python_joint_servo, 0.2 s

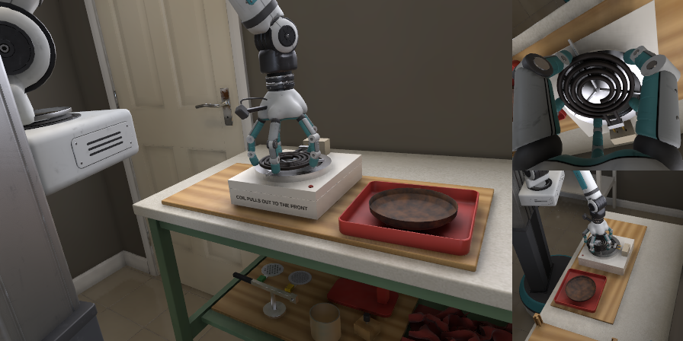R joints 39 28 118 -1 35 -35, 414 -293 976, -1 0 -100, 100 -7 -1, 119, tips 0 -70 147, 67 -22 147, 39 53 147, -39 54 147, -65 -22 147. Torso joints 782. Base. Camera -338 -517 1211, 88 35 -31, 33 -94 -12
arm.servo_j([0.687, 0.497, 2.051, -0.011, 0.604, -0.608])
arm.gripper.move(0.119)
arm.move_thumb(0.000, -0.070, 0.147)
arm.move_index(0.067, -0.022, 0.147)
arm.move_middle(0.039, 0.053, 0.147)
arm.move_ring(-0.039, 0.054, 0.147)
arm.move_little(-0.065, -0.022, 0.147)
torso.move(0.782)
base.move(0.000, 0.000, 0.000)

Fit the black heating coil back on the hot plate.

arm.servo_j([0.683, 0.506, 2.044, -0.015, 0.598, -0.603])
arm.gripper.move(0.104)
arm.move_thumb(0.000, -0.040, 0.145)
arm.move_index(0.023, -0.012, 0.140)
arm.move_middle(0.015, 0.019, 0.139)
arm.move_ring(-0.016, 0.019, 0.140)
arm.move_little(-0.023, -0.006, 0.139)
